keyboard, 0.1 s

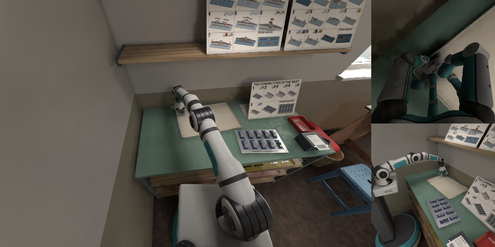R -43 770 793, 4 98 22, 17 21 -96, 38, tips 0 -27 147, 25 -8 108, 16 22 147, -16 21 146, -25 -9 108. Base. Camera 794, 0 77 64, 100 0 0

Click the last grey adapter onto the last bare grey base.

> x3 thumb 0 4 0 middle -2 -3 0 ring 3 -4 0
